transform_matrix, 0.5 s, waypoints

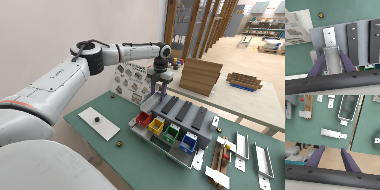R 320 -335 1092, 0 0 -100, 0 -100 0, 63. L 597 279 981, 0 0 -100, -2 -100 0, 50. Base. Head 36 37. Camera 140 52 1372, 64 47 -60, 59 -81 0
right matrix: 1.000 0.002 0.003 0.320 0.002 -1.000 -0.001 -0.335 0.003 0.001 -1.000 1.092; gripper: 0.063
left matrix: 1.000 -0.019 0.002 0.597 -0.019 -1.000 -0.002 0.279 0.002 0.002 -1.000 0.981; gripper: 0.050
base: 0.000 0.000 0.000
head: 0.632 0.644

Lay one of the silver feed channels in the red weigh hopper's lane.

right matrix: 1.000 0.002 0.004 0.320 0.002 -1.000 -0.001 -0.335 0.004 0.001 -1.000 1.092
left matrix: 1.000 -0.019 -0.001 0.597 -0.019 -1.000 -0.001 0.279 -0.001 0.001 -1.000 0.975; gripper: 0.061
head: 0.629 0.645
